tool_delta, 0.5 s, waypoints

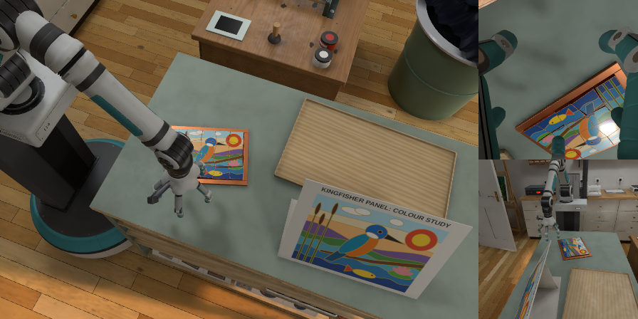R -116 997 379, 0 100 0, 9 0 100, 131, tips 0 -74 147, 70 -23 147, 43 60 147, -43 60 147, -70 -23 147. Base. Camera 1113, 4 90 43, 100 -4 0

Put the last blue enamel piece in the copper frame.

R546478444500500500527t500484500i515495499m509513499r491513499l485495499 B500500500
